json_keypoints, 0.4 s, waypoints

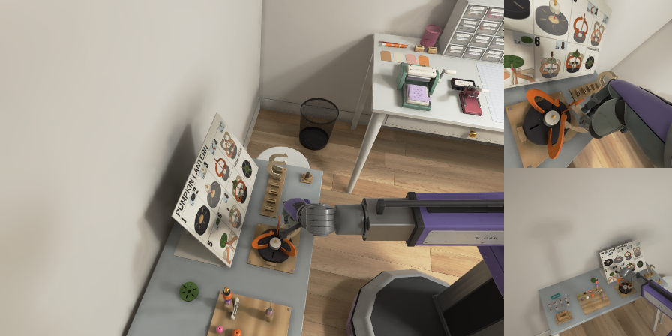R 644 -174 138, 0 0 -100, 23 -97 0, 0, tips 15 40 122, 24 55 121, 7 53 122, -8 29 66, -17 31 58. Base. Camera 803 346 1070, -5 -62 -78, -100 7 1
{"arm": {"points": [644.1, -173.9, 258.5, 641.8, -164.2, 138.5, 646.4, -183.7, 138.5], "thumb": [15.3, 39.9, 121.5], "index": [23.6, 55.1, 121.0], "middle": [6.9, 53.4, 122.5], "ring": [-7.8, 29.0, 65.6], "little": [-17.0, 30.7, 57.9]}, "base": [0.0, 0.0, 0.000]}

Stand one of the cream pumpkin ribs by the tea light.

{"arm": {"points": [645.1, -172.3, 251.1, 641.9, -164.8, 131.0, 648.0, -183.8, 131.3], "thumb": [15.2, 46.7, 118.9], "index": [23.7, 53.1, 120.0], "middle": [5.9, 48.6, 120.2], "ring": [-8.1, 29.2, 64.0], "little": [-16.5, 30.8, 59.2]}}
